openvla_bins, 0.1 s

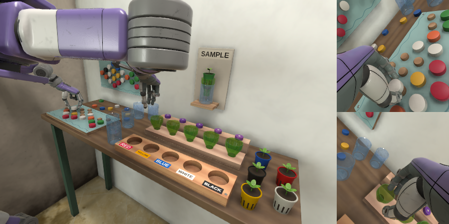R -82 -36 697, -3 93 36, 32 -33 89, 32, tips 15 23 124, 23 71 126, 6 70 125, -10 40 66. L -526 -31 957, -4 93 36, -90 12 -42, 24, tips 15 -28 124, 23 -67 125, 6 -68 125, -10 -43 56. Base. Camera 1189, 4 -93 -36

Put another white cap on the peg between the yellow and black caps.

128 128 128 128 128 128 86 128 128 128 128 128 128 128 128 128 128 128 128 127 131 129 128 128 128 24 128 128 128 128 128 128 128 128 128 128 128 128 128 128 128
